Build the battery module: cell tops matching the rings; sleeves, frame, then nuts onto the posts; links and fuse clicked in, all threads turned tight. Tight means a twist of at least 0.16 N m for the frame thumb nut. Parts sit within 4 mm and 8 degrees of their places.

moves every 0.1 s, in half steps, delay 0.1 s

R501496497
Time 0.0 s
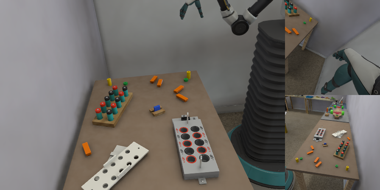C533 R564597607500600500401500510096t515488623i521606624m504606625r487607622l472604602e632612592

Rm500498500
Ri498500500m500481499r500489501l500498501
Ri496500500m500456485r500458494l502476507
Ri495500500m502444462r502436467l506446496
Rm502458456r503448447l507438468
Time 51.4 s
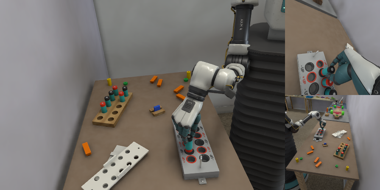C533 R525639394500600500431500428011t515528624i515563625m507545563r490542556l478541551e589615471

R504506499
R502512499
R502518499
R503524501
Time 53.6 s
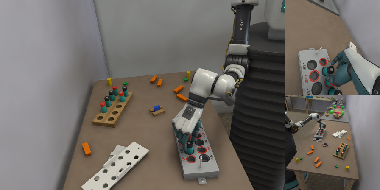C533 R525644393500600502431501427020t515522624i515572626m506543572r490540562l478539556e589615471

R454468540500510500500r500500502l500500502
R431480560500512500500r500500502
R416486571498516501500
R409492577500518500500r500500501l501499500
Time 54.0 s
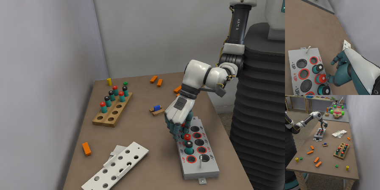C533 R517639400500600501427501431020t515522624i515572626m506543574r490540565l478540559e581615476

R409492577500518500500
R411494577500518500500
R411494577499518503500
R409494575501518502500
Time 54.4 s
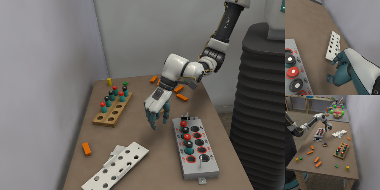C533 R499638416501600501420501440020t515522624i515572626m506543574r490540566l479539559e565613491

R409494575501518502500
R409492575500518500500
R411494577498518501500
R409494577499518503500
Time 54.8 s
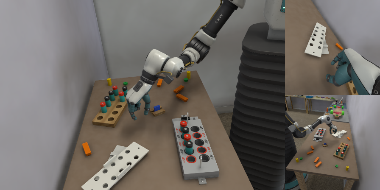C533 R481638431501600501413501451020t515522624i515572626m506543574r490540566l479539559e551606504

R409494577501518502500
R409494577501518502500
R410492575500518500500
R410494575500518500500
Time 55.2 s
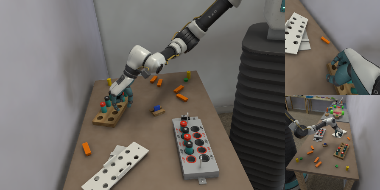C533 R462637446500600500408500462020t515523624i515572626m506543574r490540566l479539559e541596514

R412496572499518503500
R414500572501518502500
R431504560501514502500
R453510542501510502500
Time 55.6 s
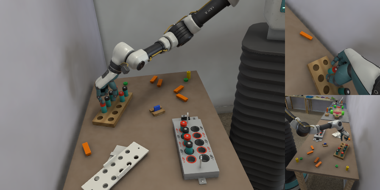C533 R444637461500600500404500473020t515523624i515572626m506543574r490540566l479539559e535589514

R478510522
R494504508
hold
hold
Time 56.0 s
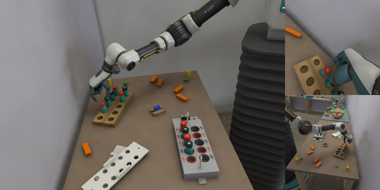C533 R437639466500600500403500477020t515523624i515572626m506543574r490540566l479539559e533588511

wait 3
R504496499
R503496497
hold
hold
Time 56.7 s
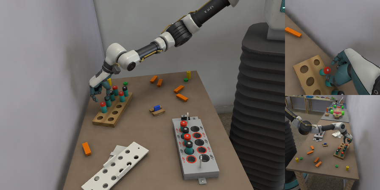C533 R438639466499600500403500477020t515523624i515572626m506543574r490540566l479539559e533588511

hold
R504510501
R504524501499500498500
R504534501
R504530499
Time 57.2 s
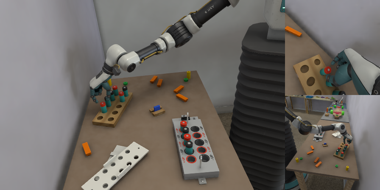C533 R438642466500600500403500477020t515523624i515572626m506543574r490540566l479539559e534589510

R502518499
hold
hold
R504496501t500505500i500493500
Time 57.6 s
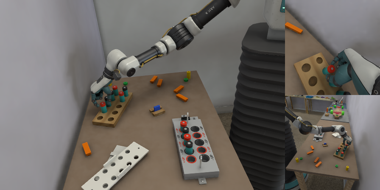C533 R438647466501600500403501478020t515523624i515572626m506543574r490540566l479539559e534590507

hold
Rt500505500i500493500
Rt500504500i501493500
Rt500504500i500498499
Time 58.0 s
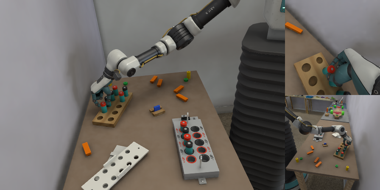C533 R438647466500600500403500477013t515527624i515566626m506543574r490540566l479539559e534590507

Rt500504499i501494498
Rt500508498i501490497m500500497r500501498l500501498
Rt501512496i502486496r500500497l501500497
Rt501513496m500500497
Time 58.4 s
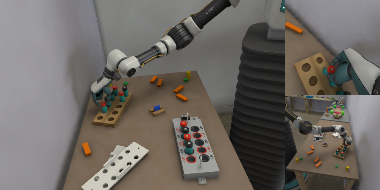C533 R438647466500600500403500477011t515528625i516564625m506543573r490540565l479539559e534590507

Rt501514496i502486496m500500497r500500497l501500497
Rm500500497r500500497
Rm500500497l500500498
Ri502485495m500500497r500500497l500500498
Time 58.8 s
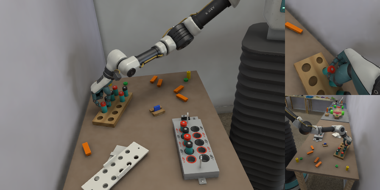C533 R438647466500600500403500477010t515528624i516563626m506544569r490540562l479539555e534590507

Rt502514496m500500497l500500498
R503488501m500500497r500501497l500501498
R503474501m500500497
R508452498500502500500
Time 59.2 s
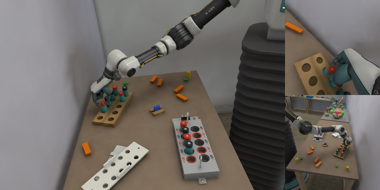C533 R438647466500600500403500477010t515528624i516563625m506544566r491540559l479540553e534590507

R515430489500504500500t501515496m500501498r499501499l500501499
R531422471500508500500
R555436449500514500500
R574460428500518500500r500501499l500501499
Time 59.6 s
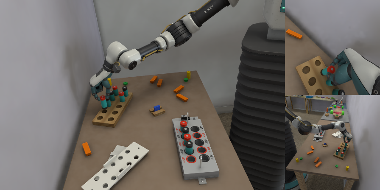C533 R440636464500600500402500480010t515528624i515563625m506544563r490541557l479541552e533588512

R585482416500520500500
R585496412500522500500
R585506412500522500500
R585508412500522500500
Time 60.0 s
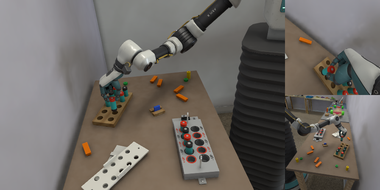C533 R455631449500600500400500493011t515528624i515563625m506545563r490542556l478542551e539596505

R586506414502522499500
R586506414502522499500
R586506416500522500500
R585508416500522500500
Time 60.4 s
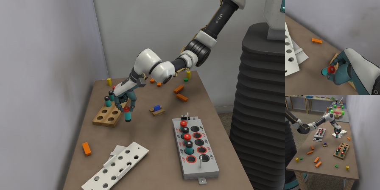C533 R471633432500600500400500509011t515528624i515563625m506545563r490542556l478542551e551604486

R582506421500520500500
R570504431500516500500
R550502453500512500500
R529500474500508500500
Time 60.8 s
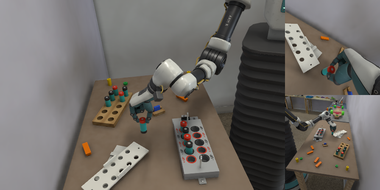C533 R486635416500600500402500522011t515528624i515563625m506545563r490542556l478542551e563606469

R513498489
hold
hold
hold
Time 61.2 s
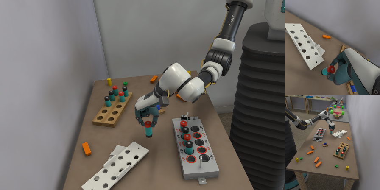C533 R490636412500600500403500526011t515528624i515563625m506545563r490542556l478542551e566606465

B500501500
B497507500
B492517500
R507492502 B489524500
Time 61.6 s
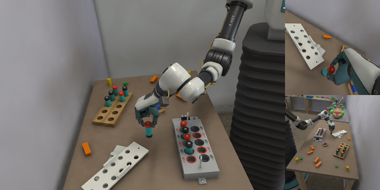C533 R490636412500600500403500526011t515528624i515563625m506545563r490542556l478542551e567606465

B490522500
B494512500
hold
hold
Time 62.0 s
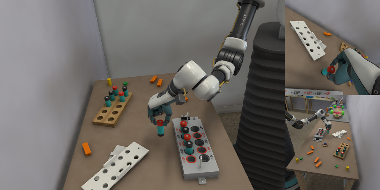C533 R502634411499600500403499525011t515528624i515563625m506545563r490542556l478542551e576606464

hold
hold
hold
hold
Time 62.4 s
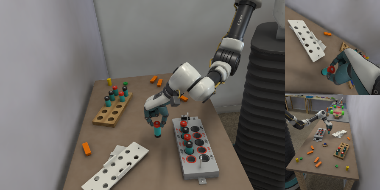C533 R498636412500600500403500526011t515528624i515563625m506545563r490542556l478542551e575606465

hold
hold
Rt503515496i502486496r500501499
hold
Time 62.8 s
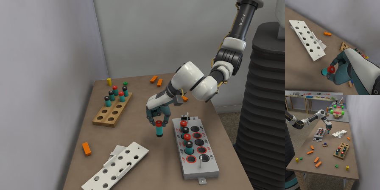C533 R500635411500600500403500525011t515528624i515563625m506545563r490542556l478542551e576606464

R504494501
R508480498
R516466491500502500500
R532452469500508500500
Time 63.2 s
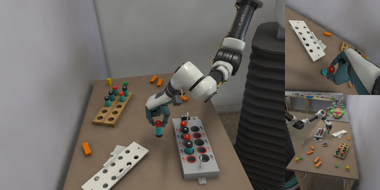C533 R500635411500600500403500526010t517529624i515563626m506545563r490543555l478542551e576606464

R554448447500514500500
R572452429500518500500t500514496
R582464421500520500500
R583486419500522500500
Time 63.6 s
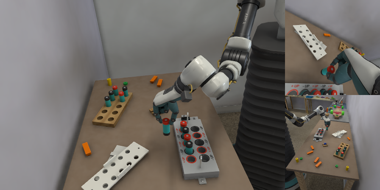C533 R508626402500600500406500533010t517529624i515563626m506545563r490543555l478542551e581601454

R582508421500520500500
R563540440500516500500
R542564461500510500500
R522566483500506500500
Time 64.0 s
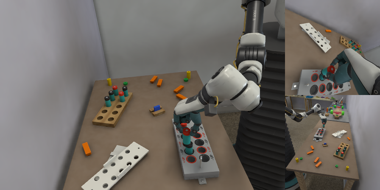C533 R523627387500600500411500545010t516529624i515563626m506545563r490543555l478542551e590594442

R509548495
R504522499
R503506501
hold
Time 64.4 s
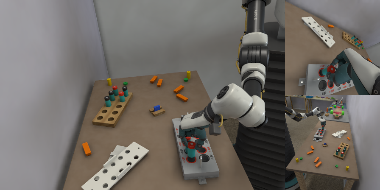C533 R526638385500600500412500548010t516529624i515563626m506545563r490543555l478542551e591594441

hold
R501500502499500498500
R501504502497500497500
R501508502
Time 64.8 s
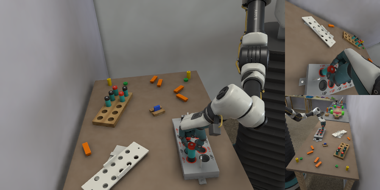C533 R526639385500600500412500548010t516529624i515563626m506545563r490543555l478542551e591594441

R503512501
R503518501
R503524501
R503524501
